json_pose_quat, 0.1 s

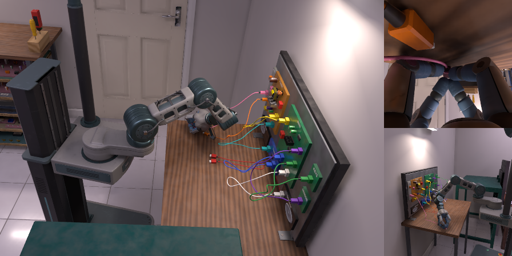R 372 424 25, -60 47 -64, -79 -27 55, 13, tips 0 -22 153, 14 0 151, 0 10 149, -8 0 149. Base. Camera 528 -918 1068, -9 78 -62, 98 18 9
{"arm": {"position": [0.372, 0.424, 0.025], "rotation": [0.028, 0.675, -0.604, -0.422], "gripper": 0.013, "thumb": [0.000, -0.022, 0.153], "index": [0.014, 0.000, 0.151], "middle": [0.000, 0.010, 0.149], "ring": [-0.008, 0.000, 0.149]}, "base": [0.000, 0.000, 0.000]}

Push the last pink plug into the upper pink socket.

{"arm": {"position": [0.372, 0.424, 0.026], "rotation": [0.030, 0.678, -0.601, -0.422], "gripper": 0.000, "thumb": [0.000, -0.012, 0.149], "index": [0.000, 0.000, 0.144], "middle": [0.000, 0.000, 0.144], "ring": [0.001, 0.000, 0.144]}}
